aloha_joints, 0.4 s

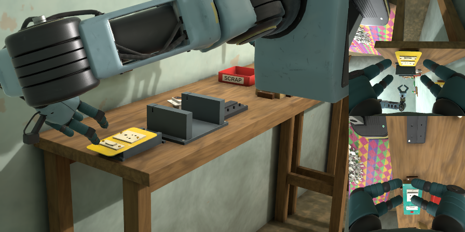R joints 104 91 -104 108 -90 89 -163, 393 -432 144, 0 0 -100, 100 0 0, 14, tips 19 -15 109, 19 15 109, -19 15 109, -19 -15 110. L joints 61 71 -77 101 -56 61 12, 441 217 83, -2 -73 -68, 100 -2 -1, 59, tips 19 38 123, 19 -37 124, -19 -37 124, -19 36 124. Torso joints 674. Base. Camera -313 898 434, 59 -75 -31, -79 -62 0
[1.063, 1.231, -1.346, 1.756, -0.976, 1.061, 0.212, 0.52, 0.019, 0.038, 0.123, 0.019, -0.037, 0.124, -0.019, -0.037, 0.124, -0.019, 0.036, 0.124, 1.807, 1.595, -1.824, 1.884, -1.569, 1.551, -2.853, 0.12, 0.019, -0.015, 0.109, 0.019, 0.015, 0.109, -0.019, 0.015, 0.109, -0.019, -0.015, 0.110, 0.674, 0.000, 0.000, 0.000]

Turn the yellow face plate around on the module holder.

[1.421, 0.861, -1.549, 1.916, -1.689, 1.497, 1.029, 0.84, 0.019, 0.055, 0.131, 0.019, -0.055, 0.131, -0.019, -0.055, 0.131, -0.019, 0.055, 0.131, 1.808, 1.595, -1.822, 1.884, -1.568, 1.553, -2.853, 0.12, 0.019, -0.015, 0.109, 0.019, 0.015, 0.109, -0.019, 0.016, 0.109, -0.019, -0.015, 0.110, 0.673, 0.000, 0.000, 0.000]
